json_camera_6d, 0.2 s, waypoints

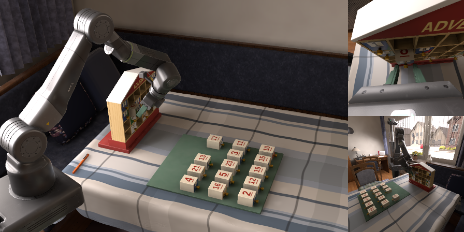R -130 -19 1902, -49 59 63, 40 -49 77, 37. Base. Camera 1134, -5 -85 -52
{"arm": {"position": [-0.130, -0.019, 1.902], "rotation": [-0.772, -0.636, -0.006, 0.399, -0.493, 0.773], "gripper": 0.037}, "base": [0.000, 0.000, 0.000]}

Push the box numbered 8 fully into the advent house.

{"arm": {"position": [-0.130, -0.019, 1.901], "rotation": [-0.773, -0.635, -0.007, 0.398, -0.494, 0.773], "gripper": 0.033}, "base": [0.000, 0.000, 0.000]}
